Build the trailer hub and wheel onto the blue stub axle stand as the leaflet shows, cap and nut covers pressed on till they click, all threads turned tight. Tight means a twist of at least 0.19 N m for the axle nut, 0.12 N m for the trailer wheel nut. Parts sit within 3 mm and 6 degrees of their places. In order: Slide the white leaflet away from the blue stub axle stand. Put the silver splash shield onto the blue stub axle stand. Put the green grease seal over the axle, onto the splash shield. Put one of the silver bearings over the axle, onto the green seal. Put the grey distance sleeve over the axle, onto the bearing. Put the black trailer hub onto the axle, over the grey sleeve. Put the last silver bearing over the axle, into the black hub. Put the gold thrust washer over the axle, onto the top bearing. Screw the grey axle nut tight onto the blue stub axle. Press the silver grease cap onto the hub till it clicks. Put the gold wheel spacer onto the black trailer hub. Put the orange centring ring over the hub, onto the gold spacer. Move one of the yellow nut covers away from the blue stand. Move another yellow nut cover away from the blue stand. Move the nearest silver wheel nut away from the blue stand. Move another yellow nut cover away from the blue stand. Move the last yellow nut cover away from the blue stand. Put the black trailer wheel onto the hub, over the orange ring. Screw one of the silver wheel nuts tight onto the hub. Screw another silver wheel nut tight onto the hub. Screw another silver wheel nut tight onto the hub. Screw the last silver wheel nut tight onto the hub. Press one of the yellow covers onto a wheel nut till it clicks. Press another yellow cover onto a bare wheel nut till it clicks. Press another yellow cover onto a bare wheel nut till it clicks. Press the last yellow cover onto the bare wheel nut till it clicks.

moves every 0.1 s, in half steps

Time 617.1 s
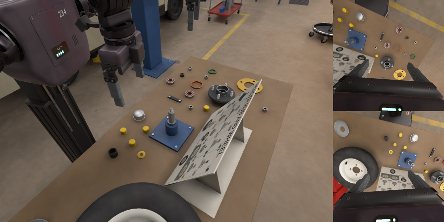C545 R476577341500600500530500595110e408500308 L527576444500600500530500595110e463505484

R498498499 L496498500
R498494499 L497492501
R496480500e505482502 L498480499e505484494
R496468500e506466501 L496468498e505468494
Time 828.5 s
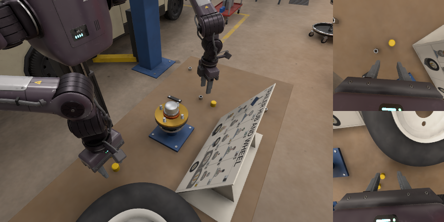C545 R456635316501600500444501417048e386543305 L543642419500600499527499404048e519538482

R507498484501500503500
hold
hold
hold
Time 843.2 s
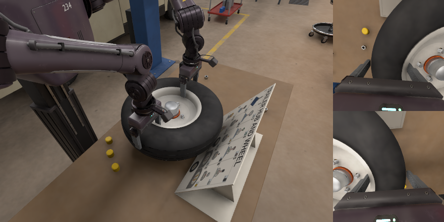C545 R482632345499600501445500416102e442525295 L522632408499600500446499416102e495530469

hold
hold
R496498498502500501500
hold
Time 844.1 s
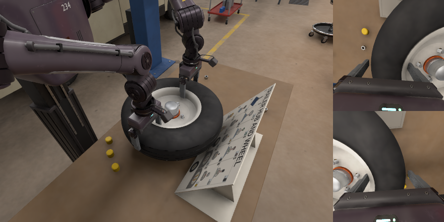C545 R482632345499600501445500416110e442525295 L523632408499600499446499416110e495531470

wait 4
R497498501
hold
hold
R497476501 L497474501
R496454498 L497450501500498500480
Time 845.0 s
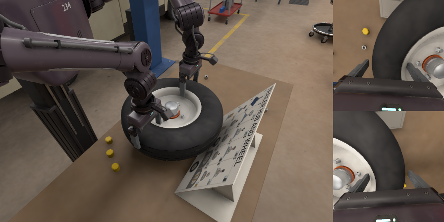C545 R482629345499600501445500416110e441524295 L523629408499600499446499416110e495530470

R494442495e479466497 L502438505500490500500e491470505
R487438485 L508438517502480501460
R474436466 L525450537502470501460
R461442445 L541472556500460500460
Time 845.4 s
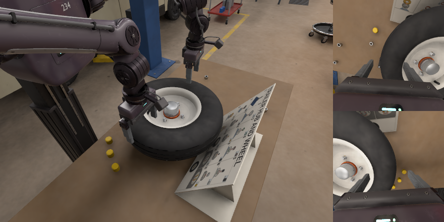C545 R478616340499600501445500416110e433517291 L527617414499600499462499408079e492525474

R454454436 L549502566500454500460
R455466438 L550530569500450500468
R466480454 L546560563500446500500
R478494470 L540582553500444500500
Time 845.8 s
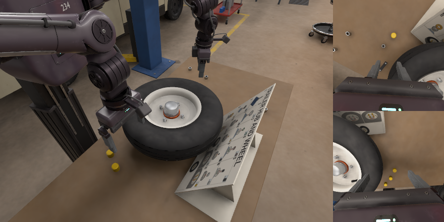C545 R470610328499600501445501416110e418515282 L537627427499600499501499400040e491530480

R489500486e490496498 L528598539501442498500e515548491
L517604525501442498500
L507598514501448498500
L502588505500456500500
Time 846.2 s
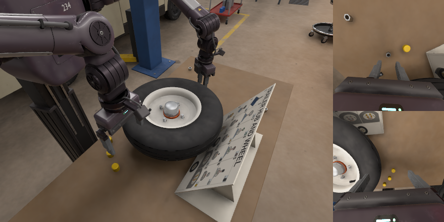C545 R469610327499600501445500416110e416515281 L541649433499600499541500409040e494542479

L498564499500474500500
R496498498 L498542499
L498518499499500497500
hold
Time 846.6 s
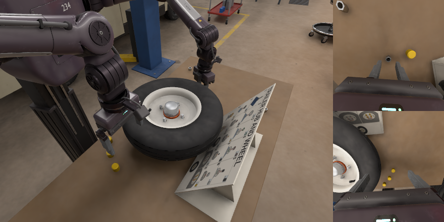C545 R469610327499600501445500416110e416515281 L541657433499600499548499412040e495548476

hold
L498498499
L498502499
L498518499500502500500
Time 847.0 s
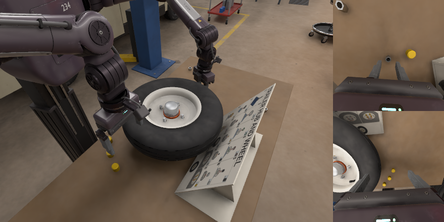C545 R469610327499600501445500416110e416515281 L542658433500600499547499412040e495548477

L498534499
L497540501500502500500
L497532501
L497516501
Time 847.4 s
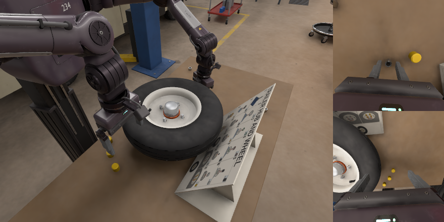C545 R469610327499600501445500416110e416515281 L542666433499600499546499411040e496552474

hold
hold
L497498501500500500469
hold
hold
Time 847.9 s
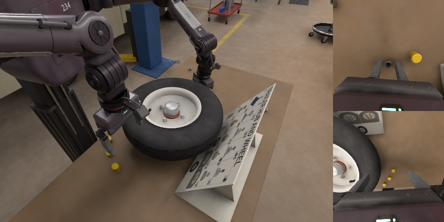C545 R469610327499600501445500416110e416515281 L542666433499600499546499411030e496553474

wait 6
L498498499
hold
hold
hold
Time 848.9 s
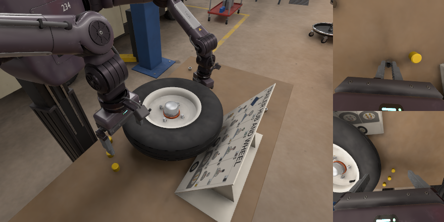C545 R469610327499600501445500416110e416515281 L542666433499600499546499411018e496553474

L498474499
L498446499501498498500e499470508
L496422498501490498500e495460515
L494406499500478500500e491460520
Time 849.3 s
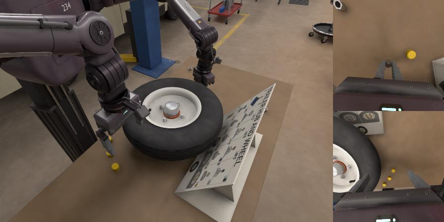C545 R469610327499600501445500416110e416515281 L542656432501600499549499413018e495547477

L494392495499452502500e491458516
L491386487499428502500
L482386477502418501500
L474388466502416501500e497454492
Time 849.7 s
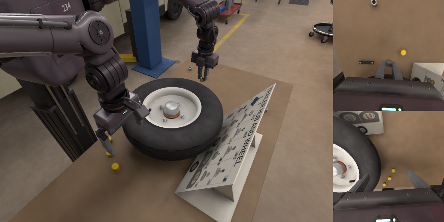C545 R469610327499600501445500416110e416515281 L540632430501600499583499445018e492538482

L464396453499416502500e496430479
L455406440499416502500e497428468
L447424428502416501500e499440458
L440440418500416500500e501446448
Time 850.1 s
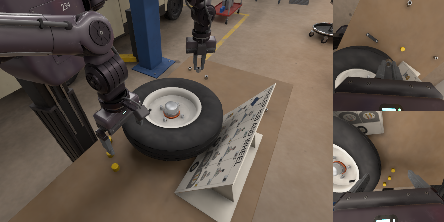C545 R469610327499600501445500416110e417515281 L531612417501600500600499506018e490524477

L435460411499416502500e503452440
L432480408499416502500e508470433
L432502408500418500500e511484428
L436522414498420499500e515500428
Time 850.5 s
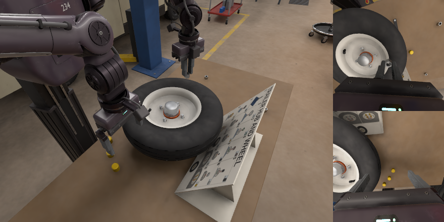C545 R469610327499600501445500416110e416515281 L517607397501600501577498563018e491516464

L450540436497430501500e519520443
L468554459497446501500
L484562482497468501500
L495564498
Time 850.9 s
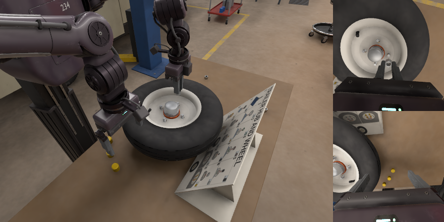C545 R469610327499600501445500416110e417515281 L509618386501600501546499589018e495522454

L498554504
L498540504
L499522502501500498500
hold
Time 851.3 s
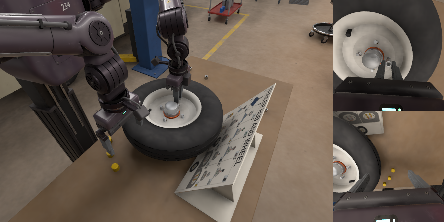C545 R469610327499600501445500416110e417515281 L509628387501600500545499589018e497528453

hold
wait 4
L498498504
hold
hold
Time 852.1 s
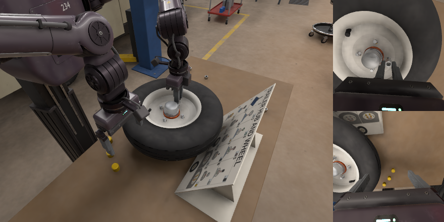C545 R469610327499600501445500416110e417515281 L509628387501600501545499589018e497527453

hold
L499502502
L499508502
L499512502
L499514502
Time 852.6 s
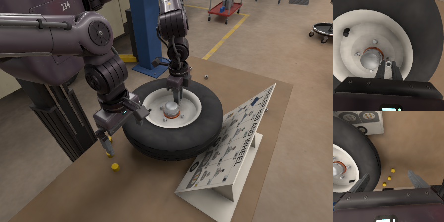C545 R469610327499600501445500416110e417515281 L510629387501600501545499589018e497528453

L497518501
L497520503
hold
hold
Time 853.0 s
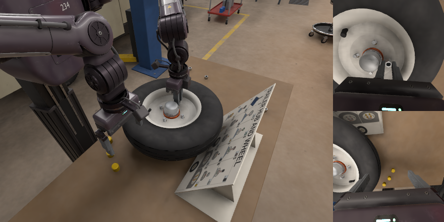C545 R469610327499600501445500416110e417515281 L509631387501600501546499589018e498530452

L499504502500548500500
L500504500500596500500
L498504499500614500500e494478489
L497504501500616500500
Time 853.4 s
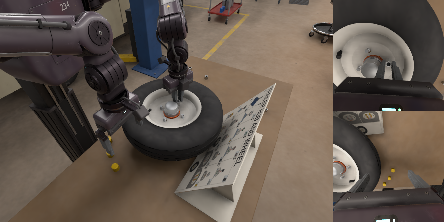C545 R469610327499600501445500416110e417515281 L509631387501600500586499551018e497526451

L497504501500616500500e492476483
L496504500500616500500e496488489
L496504500500616500500
L495504502500616500500e501504498
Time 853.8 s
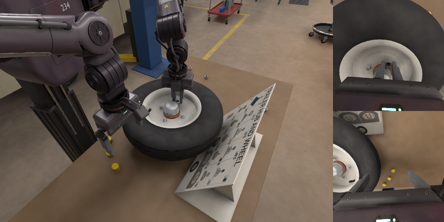C545 R469610327499600501445500416110e417515281 L509631387501600499594499467018e495522450

L495504502500616500500
L495504502500616500500e503506499
L495504502500616500500e504510500
L496504505499616502500e503506499
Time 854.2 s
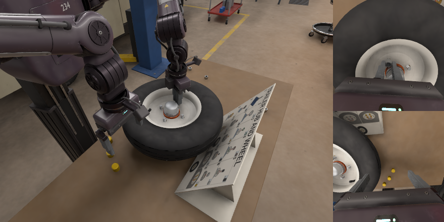C545 R469610327499600501445500416110e417515281 L509631387500600499535499406018e496523451

L496504505500616500500e502506501
L496504505500616500500
L496504505502616501500e502506495
L498504505502616501500e503508497
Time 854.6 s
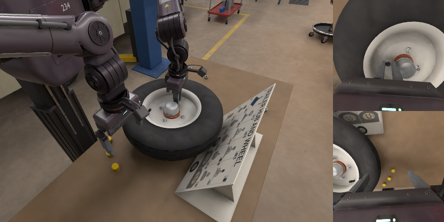C545 R469610327499600501445500416110e416515281 L509631387499600500451499413018e496523451

L498504505500616500500e502506496
L498502505500616500500e501500494
L498502505500618500500e501502494
L499502506502616501500e502506495
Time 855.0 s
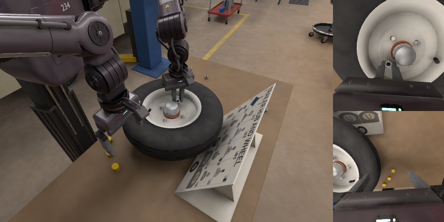C545 R469610327499600501445500416110e416515281 L509631387500600500402500481018e496522450

L499502506502616501500
L499502506500616500500e502504496
L500502504502616501500
L500500504502616501500
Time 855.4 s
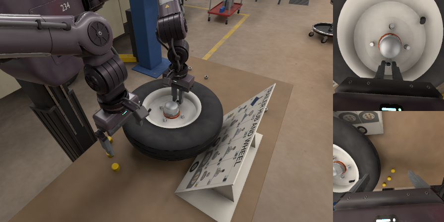C545 R469610327499600501445500416110e416515281 L509631387500600501422499563018e495522449

L501500503500616500500
L501500503500608500510
L501500503501566498505
L500500504501524498500
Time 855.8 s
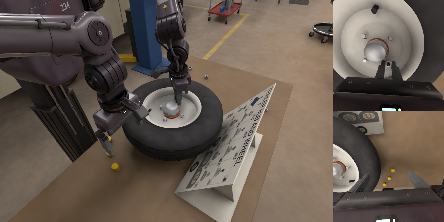C545 R469610327499600501445500416110e417515281 L509631387500600500483500599018e493517446

hold
hold
hold
L499498502500494500500
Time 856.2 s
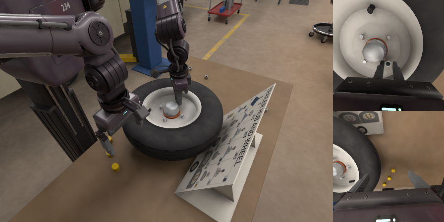C545 R469610327499600501445500416110e417515281 L510631388501600501485499599023e493517446

L497494501500464500500
L497490501500430500500
L497492503500404500500
L496496505500390500500
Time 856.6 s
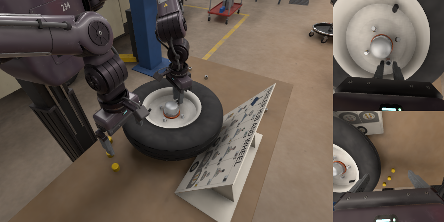C545 R469610327499600501445500416110e416515281 L509630388500600501442499581023e495520449

L498498505500384500500
L498498504500382500500
L499500502500382500500
L497500501500382500500e507526508
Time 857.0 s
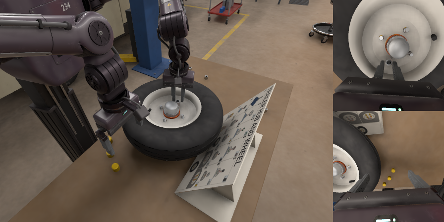C545 R469610327499600501445500416110e416515281 L509630388499600501401499517023e497527453

L497500501501384498500
L497498501501384498500
L497498501500382500500
L499500502500382500500
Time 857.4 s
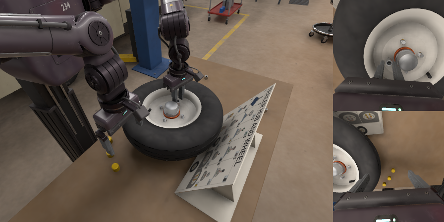C545 R469610327499600501445500416110e416515281 L509630388499600500433499426023e498533455

L499500502500382500500e502512505
L497500501500382500500e500498500
L497498501501384498500
L497498501501384498500e501500498
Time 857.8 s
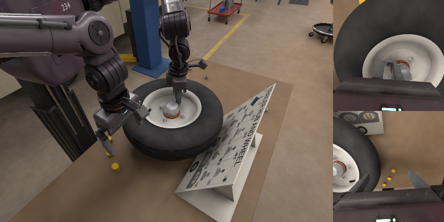C545 R469610327499600501445500416110e416515281 L509630388499600499515500401023e498535457

L499500502500382500500
L499498502500382500500e500496496
L498500504500382500500e500496496
L499498502500382500500e499492493
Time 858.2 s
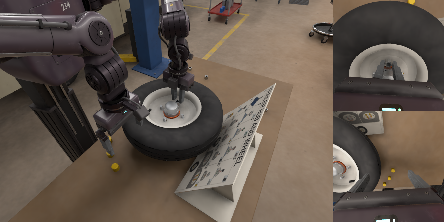C545 R469610327499600501445500416110e417515281 L509630388500600499586499450023e498534457

L497500501500382500500
L497498501500382500500e501502494
L496498500500382500500e500494491
L495498498500392500500e500498489
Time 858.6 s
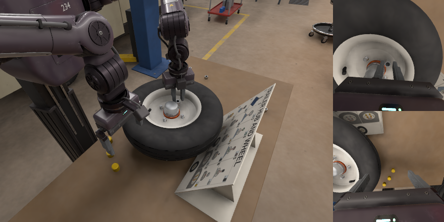C545 R469610327499600501445500416110e416515281 L509630388501600500593500537023e498534456

L496506498500432500500e500498489
L498510499500476500486
hold
hold
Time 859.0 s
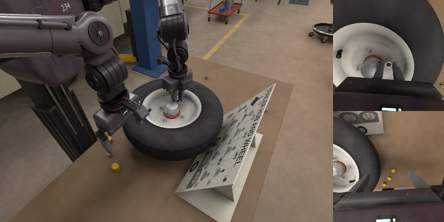C545 R469610327499600501445500416110e416515281 L509631387500600500578499562023e498533455

hold
hold
hold
hold
hold
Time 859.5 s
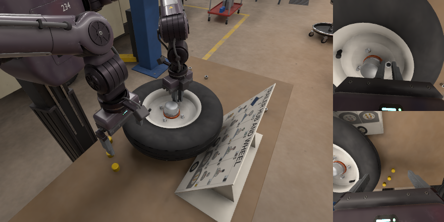C545 R469610327499600501445500416110e416515281 L509631387501600500578500562018e498533455

L498500504500548500500e498486495
L499500502500596500500
L497500501501614498500
L497500501500614500500e494474489
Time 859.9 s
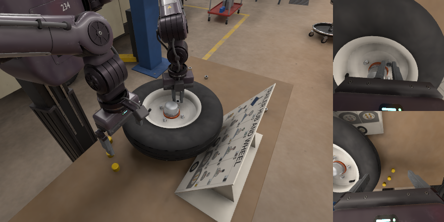C545 R469610327499600501445500416110e416515281 L509631387501600500600499499018e498530454

L497500501500614500500
L497500501500616500500e492472483
L497500501500616500500
L497498501500614500500e497490492
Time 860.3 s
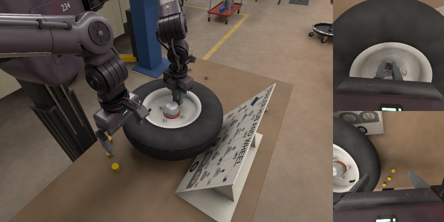C545 R469610327499600501445500416110e417515281 L509632387500600499571500430018e496523451

L497498501500614500500
L497498501500614500500e501502498
L497498501500616500500e503508499
L497498503500616500500e502504496
